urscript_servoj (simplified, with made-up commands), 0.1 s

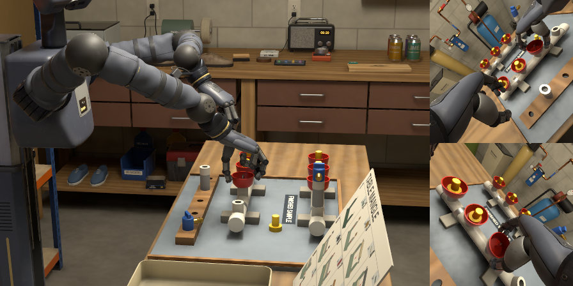R joints -48 136 28 101 95 -21 31, 599 -260 974, 3 2 -100, 94 34 4, 59, tips 15 9 124, 24 83 126, 6 83 126, -10 42 56, -22 41 51. L joints 99 16 -89 102 65 -78 70, 520 -61 1035, 0 0 -100, -94 34 0, 39, tips 14 -20 124, 23 -74 125, 6 -74 125, -10 -40 66, -21 -39 59. Torso joints 667. Camera 683 -1976 1600, -9 95 -30, 100 9 -1
right: servoj([-0.8372, 2.3788, 0.4924, 1.7630, 1.6638, -0.3748, 0.5443])
right: rq_move(97)
right: set_thumb([0.015, 0.009, 0.124])
right: set_index([0.024, 0.083, 0.126])
right: set_middle([0.006, 0.083, 0.126])
right: set_ring([-0.010, 0.042, 0.056])
right: set_little([-0.022, 0.041, 0.051])
left: servoj([1.7261, 0.2777, -1.5478, 1.7845, 1.1305, -1.3573, 1.2149])
left: rq_move(150)
left: set_thumb([0.014, -0.020, 0.124])
left: set_index([0.023, -0.074, 0.125])
left: set_middle([0.006, -0.074, 0.125])
left: set_ring([-0.010, -0.040, 0.066])
left: set_little([-0.021, -0.039, 0.059])
set_torso([0.667])

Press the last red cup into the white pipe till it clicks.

right: servoj([-0.8349, 2.3769, 0.4951, 1.7622, 1.6693, -0.3790, 0.5383])
right: rq_move(92)
right: set_thumb([0.015, 0.008, 0.124])
right: set_index([0.024, 0.084, 0.126])
right: set_middle([0.006, 0.084, 0.126])
right: set_ring([-0.010, 0.041, 0.063])
right: set_little([-0.021, 0.040, 0.055])
left: set_thumb([0.015, -0.020, 0.124])
